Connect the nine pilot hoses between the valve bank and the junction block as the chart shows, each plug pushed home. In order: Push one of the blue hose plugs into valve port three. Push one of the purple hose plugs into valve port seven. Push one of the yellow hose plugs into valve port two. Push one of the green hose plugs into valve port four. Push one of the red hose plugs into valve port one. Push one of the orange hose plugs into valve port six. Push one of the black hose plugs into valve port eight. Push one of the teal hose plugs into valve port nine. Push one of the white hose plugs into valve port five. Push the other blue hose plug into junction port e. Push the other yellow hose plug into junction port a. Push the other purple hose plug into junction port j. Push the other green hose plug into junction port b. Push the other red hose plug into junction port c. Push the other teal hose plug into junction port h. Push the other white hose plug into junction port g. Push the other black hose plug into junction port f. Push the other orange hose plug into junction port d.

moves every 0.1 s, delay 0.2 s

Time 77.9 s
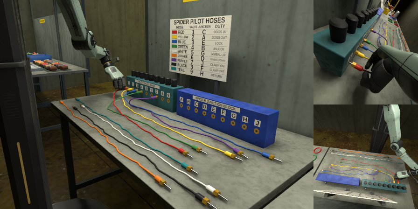C517 R441590634511598515559505419000t522542629i524572631m508552589r487548579e406508566

Rt500504500
Rt500504500
Rt500504500
Rt500501499i500497499
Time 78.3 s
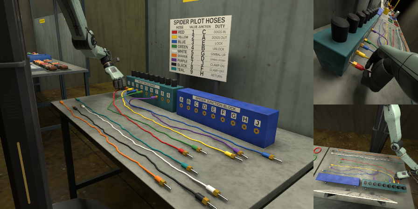C517 R441590634511598514559505419000t522548629i524572631m508552589r487548579e406507566

Rt501506496i501492497m500500498r500500498
R500500501t500502500i500498501m500500501r500500501
R500499502t500499500i500500501r500500501
R502499505t501507496i501493497m500500499r500500499
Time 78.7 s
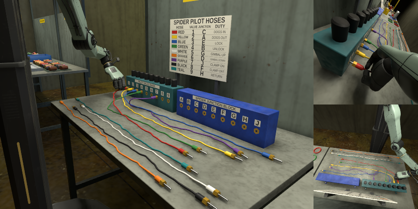C517 R441590634511598514559505419000t522549628i524569630m508552588r487548578e406507567

R507500507t503514491i503486492m500499496r500500496
R510500508t504518489i504482489
R512499510m500500496r500500496
R515499512t503517489m500500496r500500497
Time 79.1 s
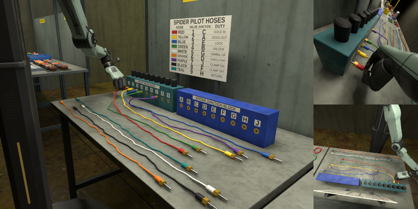C517 R442590635511598514559505419000t522550628i525569630m508552586r487549577e407505569

R516500513m500500496r500500497
R514499512m500500496r500501497
Rm500500496r500501497
R511499509m500500496r500501497
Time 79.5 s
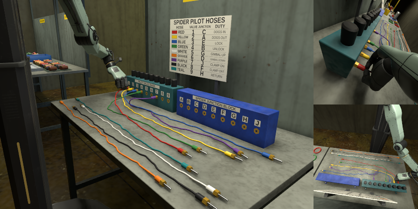C517 R445590637511599513559505419000t521551628i524569630m508552581r487549573e409501574

Rm500501497r500501497
hold
R508499508t504515491i503484491m500501500
R502499503t503504496i502493496m500500505r500499504
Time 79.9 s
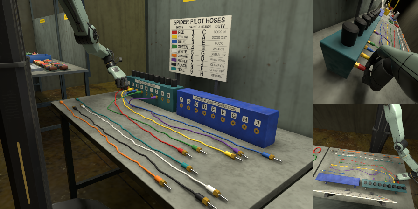C517 R445590637511598514558505419000t521551628i524569630m508553577r487550569e409501574

R500499501t502490500i499503499m500500507r500498509
R500500502t501485502i496508500m500500507r500499510
R500499502t501485502i497510501m499500508
R498497499t500492501i498508502r500500503
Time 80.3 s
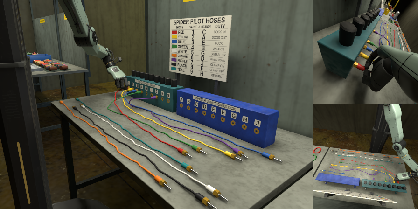C517 R445590637512598515558505419000t522546627i525570629m508553582r487548575e408503571

R497493499t500498500i499502501m500500503
R498490499i500499500m500500501
R498486498500499500500
R496484496500497500500
